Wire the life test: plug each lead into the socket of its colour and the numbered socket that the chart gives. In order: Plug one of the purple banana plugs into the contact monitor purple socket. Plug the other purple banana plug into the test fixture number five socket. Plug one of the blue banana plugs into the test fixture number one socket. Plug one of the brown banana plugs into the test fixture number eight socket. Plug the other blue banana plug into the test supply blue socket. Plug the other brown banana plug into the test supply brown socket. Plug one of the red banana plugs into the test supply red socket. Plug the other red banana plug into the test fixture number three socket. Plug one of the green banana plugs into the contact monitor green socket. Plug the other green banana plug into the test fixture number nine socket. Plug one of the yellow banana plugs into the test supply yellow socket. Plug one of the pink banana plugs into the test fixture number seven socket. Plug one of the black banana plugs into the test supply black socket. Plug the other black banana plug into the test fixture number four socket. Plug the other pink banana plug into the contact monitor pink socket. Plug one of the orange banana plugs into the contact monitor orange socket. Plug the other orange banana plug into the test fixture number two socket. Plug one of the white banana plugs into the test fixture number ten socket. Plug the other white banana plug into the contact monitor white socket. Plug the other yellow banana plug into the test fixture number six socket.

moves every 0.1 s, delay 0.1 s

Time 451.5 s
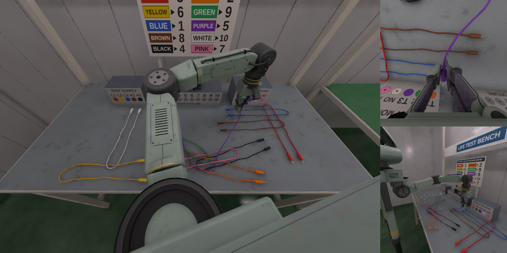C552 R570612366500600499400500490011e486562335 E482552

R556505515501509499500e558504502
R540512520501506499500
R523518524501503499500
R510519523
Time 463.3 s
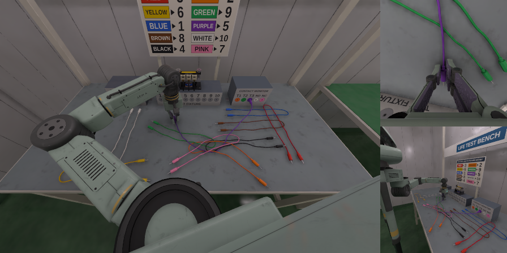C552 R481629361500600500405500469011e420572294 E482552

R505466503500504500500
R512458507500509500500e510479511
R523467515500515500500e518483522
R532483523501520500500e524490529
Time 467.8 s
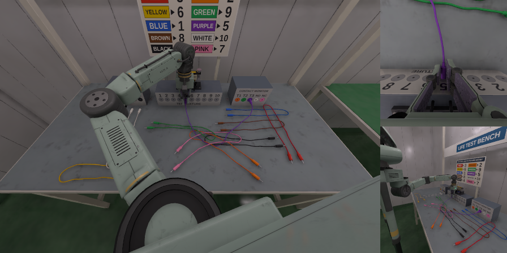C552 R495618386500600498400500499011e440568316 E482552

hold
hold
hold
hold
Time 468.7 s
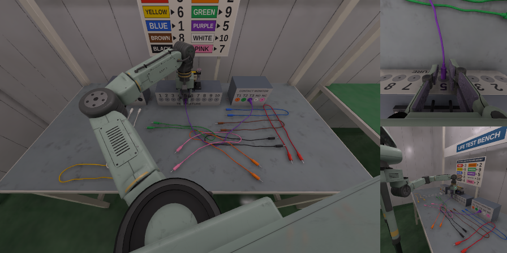C552 R495617385500600498400500499023e439567316 E482552

R514475481501491500500e498483495
R528483484501481500500
R540493490500473500500
R548499493500468500500
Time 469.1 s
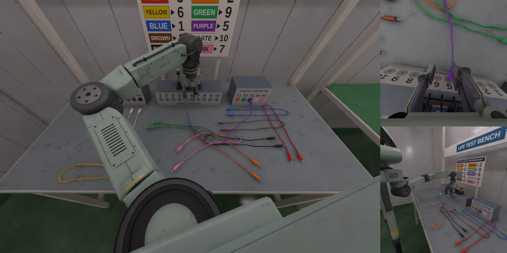C552 R506608378500600500404500473036e441561316 E482552

R550501494500466500500e528491518
R550501494500465500500e530490517
R552501494500464500500e533491517
R551501494500465500500e534493516
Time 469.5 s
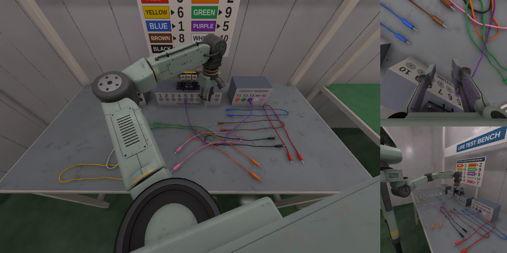C552 R525609375499600500425500434036e451558322 E482552

R550501494500465499500e534493514
R550501494500465499500e536493513
R550502493500465499500e538494512
R547508494501468500500
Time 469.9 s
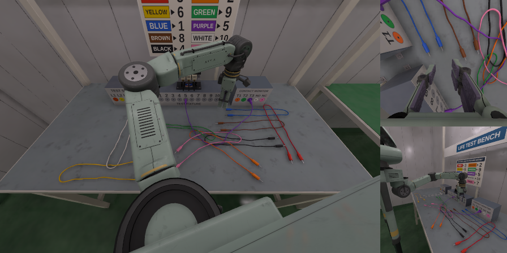C552 R547609373500600499467499405036e466555329 E482552

R540515495501472500500
R524517497500483499500
R511517499500492499500
R503511500
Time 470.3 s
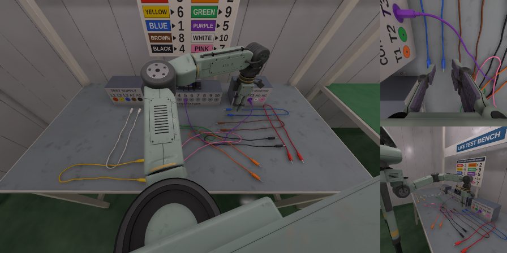C552 R561615371500600500500500400036e479556332 E482552

hold
hold
hold
hold
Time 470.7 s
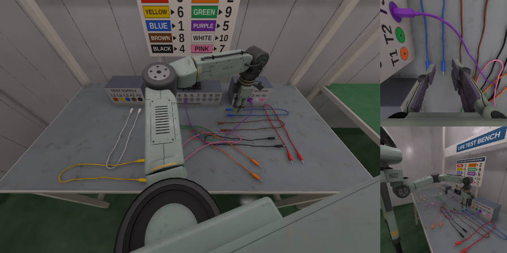C552 R561617371500600500501500400036e479557333 E482552

R499505500500500500490
R499511500
R499521500e498506501
R499527500
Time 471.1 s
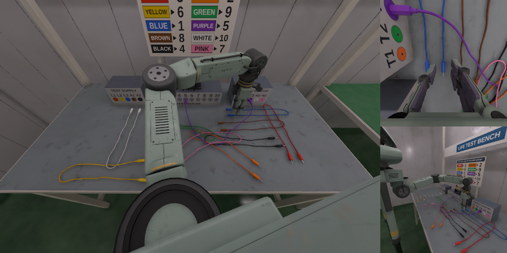C552 R561620371500600500501500400030e479559333 E482552

R499522500
R499515500500500500474
R500507500
R500503500
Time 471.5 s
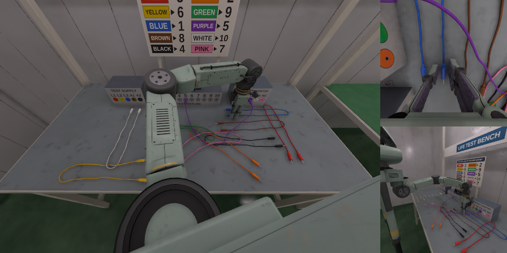C552 R560629371500600500501500400020e478562334 E482552

hold
hold
R500493500
R499483500500501500500
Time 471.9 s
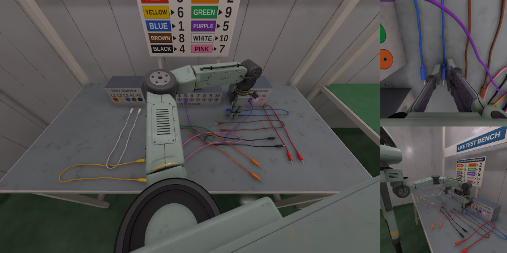C552 R561628371500600500501500400011e478562334 E482552

R494470500500503500500
R487462500500506500500e491481494
R472468500500512500500e477483490
R458480500500518500500e465491488
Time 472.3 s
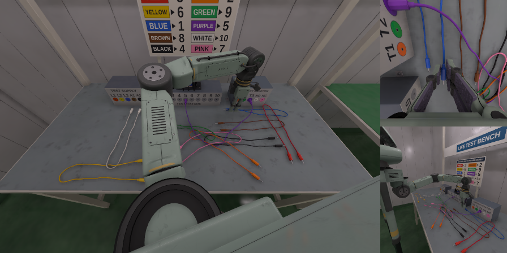C552 R556615371500600500494500400011e476557332 E482552

R449491500499523500500e458500486
R444496499499526501500e455504483
R443499499500526501500e456505480
R442498499500526501500e458504478
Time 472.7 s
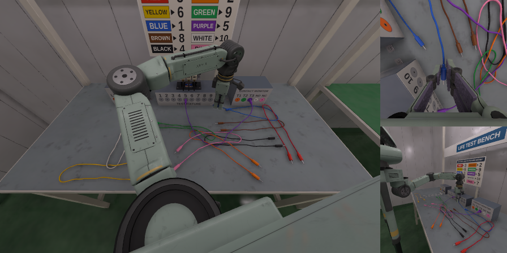C552 R534612371500600500461500408011e459556326 E482552

R442498499499525501500e460505476
R442498499499526501500e462506475
R444499500500526500500e465507474
R442499500500526500500e466508472
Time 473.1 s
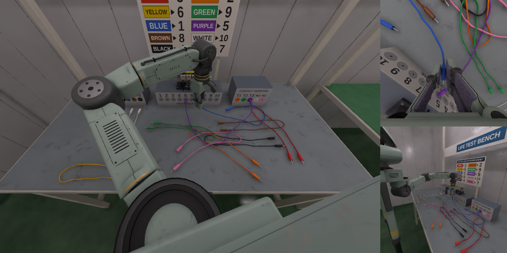C552 R510611370500600500429500429011e441559316 E482552

R443498499500525501500e471507473
R444498499500526501500e474506473
R444498500500526501500e476507473
R444499500500526501500e479509475
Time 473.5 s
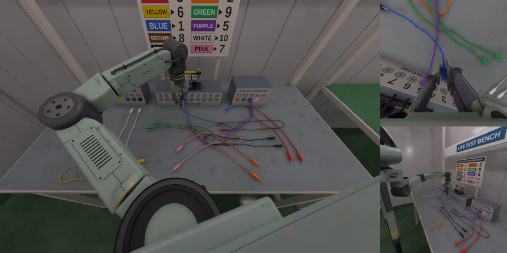C552 R485610370500600501408500461011e428562303 E482552

R446502503500525500500e483508478
R453506507500522500500e488508484
R465512515500516501500e496509496
R478518521500510501500e503510507
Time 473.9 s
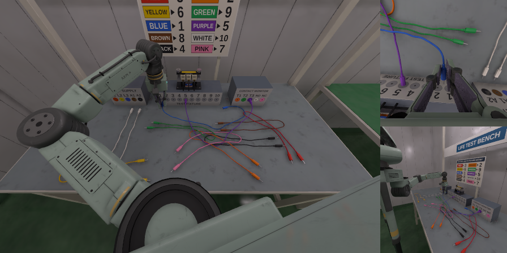C552 R463612372501600501400501493011e420566294 E482552

R491519520500505501500e506509511
R498514515e505505508
R501507508
hold
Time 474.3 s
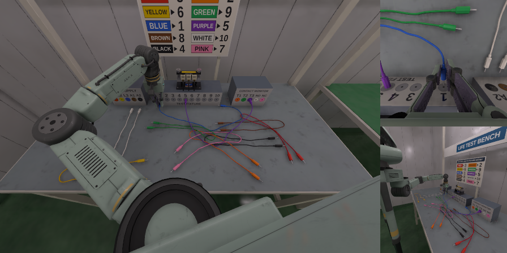C552 R459618379500600500400500500011e422569297 E482552

R500500501
hold
hold
hold
R500499501
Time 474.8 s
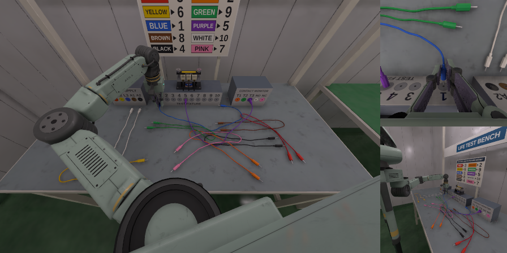C552 R459618380500600501400500500011e422569298 E482552

R500499503500499500500
R500499505
R500500506
R500500506
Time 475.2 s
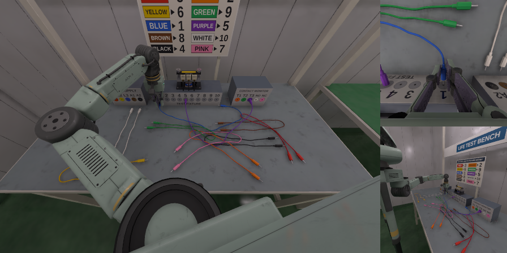C552 R459618381500600501400500499011e423569298 E482552

R500500506
R500500506
R500500507
R500500508
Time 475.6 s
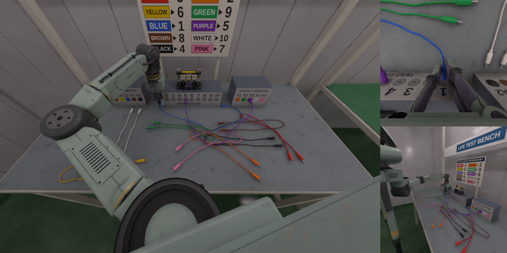C552 R459618383500600500400500499011e424569300 E482552

R500500508
R500500509
R500500511
R500500512
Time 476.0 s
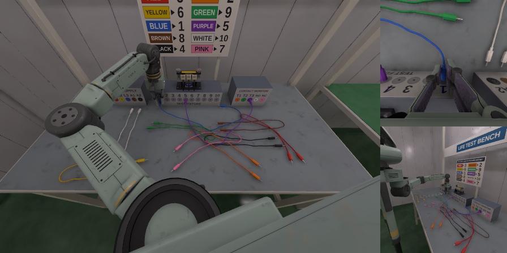C552 R459618385500600499400500499011e426569303 E482552

R500500512
R500500513
R500500514
R500501501500500500500
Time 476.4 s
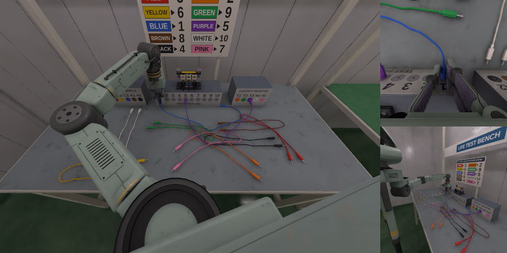C552 R459618386500600497400500499012e427569305 E482552

hold
hold
hold
hold
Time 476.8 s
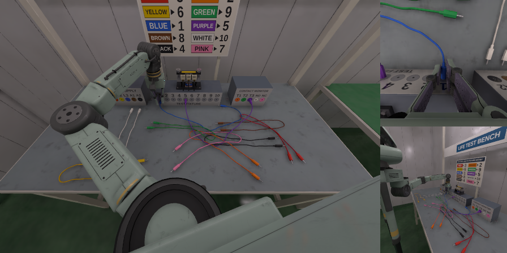C552 R459618386500600497400500499011e427569304 E482552

hold
R500501500
hold
R500501499
hold
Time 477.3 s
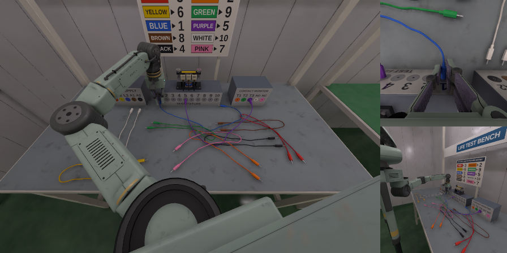C552 R459618386500600497400500499011e427569304 E482552

hold
R500501500500500500512
hold
hold
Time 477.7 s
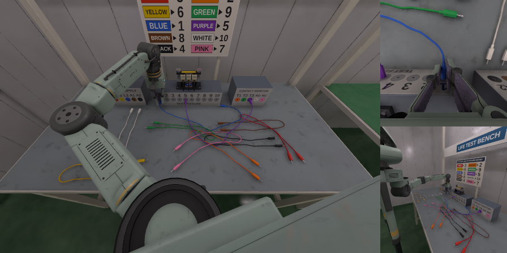C552 R459618386500600498400500499013e427569304 E482552

hold
hold
hold
R500500501
hold
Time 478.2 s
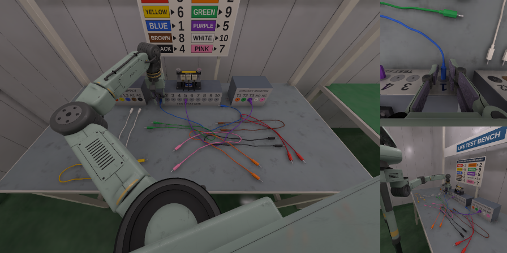C552 R459618386500600497400500499024e427570304 E482552

hold
hold
R500493495
R501485489501500500513
R507477483502496500500
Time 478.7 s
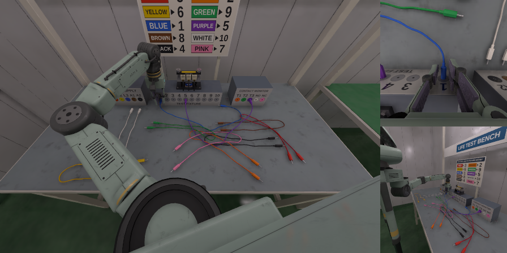C552 R459618385500600497400500499023e427569303 E482552

R516476479502490500500e493486488
R530484480501482500500e499487496
R544493483500475500500e505490504
R551499486499471499500e509494510
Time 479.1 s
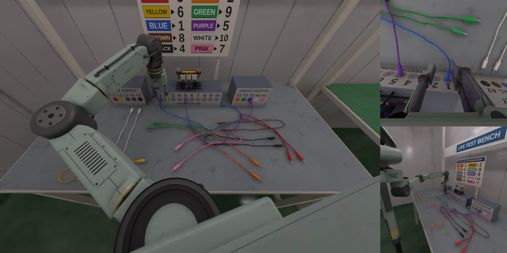C552 R466609377500600501401500484036e424564299 E482552

R554501486499469499500e513495515
R554501486500468500500e515493516
R553501486500468500500e517491517
R554501485500468499500e520490518
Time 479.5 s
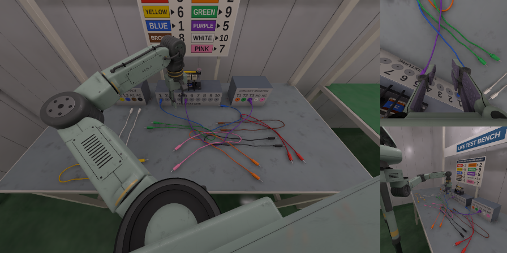C552 R489609371500600500418500443036e429561305 E482552

R553501486500468499500e521491518
R554501486500467499500e525490520
R553501486499468499500e528489520
R553503485499469499500e530490520
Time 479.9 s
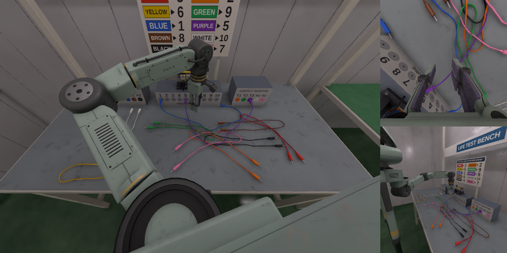C552 R515609364500600500459500409036e442556315 E482552

R554506486500470500500e533491520
R551512487500474500500e533495519
R547517487500479499500
R534515491500486499500
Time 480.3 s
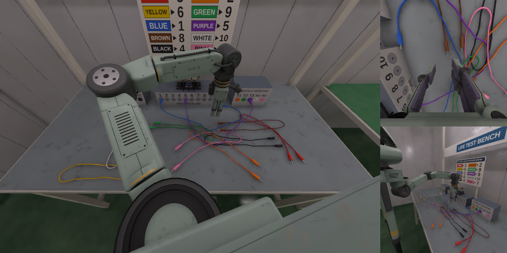C552 R535612359499600500494500400036e453553322 E482552

R521510494500492499500
R510505498500496499500
hold
hold
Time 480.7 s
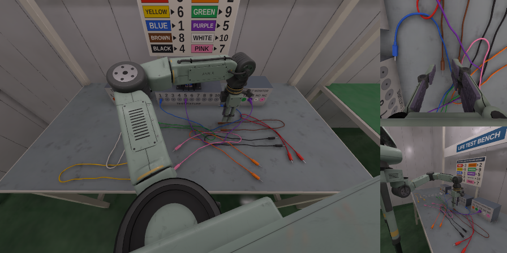C552 R545617356500600500509500400036e460554326 E482552

hold
hold
R500505500500500500484
R500511500
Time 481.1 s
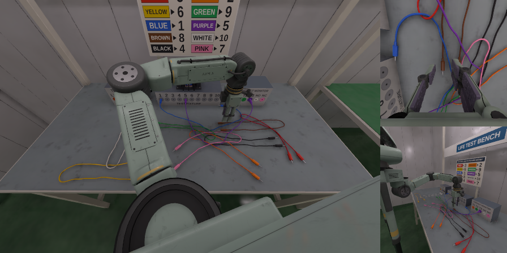C552 R545617356500600500509500400036e460554326 E482552

R499520501
R499525502e499508502
R500522501e500507502
R500514500
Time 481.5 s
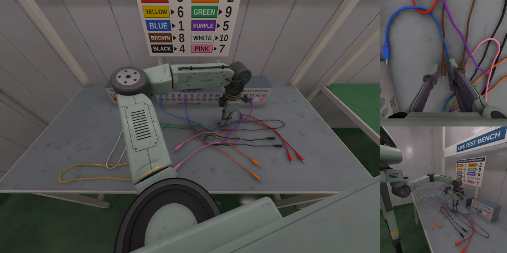C552 R545626357500600499509499400020e460558327 E482552

R500506500
R500501500501500500480
hold
R500500500
